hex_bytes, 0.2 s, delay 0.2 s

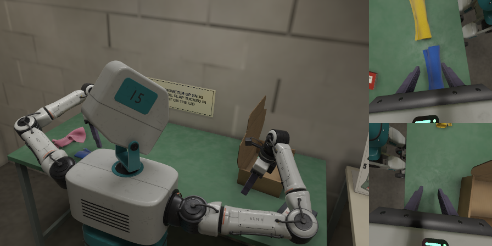R 287 772 942, -25 96 14, 48 0 88, 49. L -346 783 1258, 21 97 -10, -42 0 -91, 71. Camera 901, 2 47 88, 100 -5 0

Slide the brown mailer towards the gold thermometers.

76E9B37E98008008009E57C082581C8008008006A3
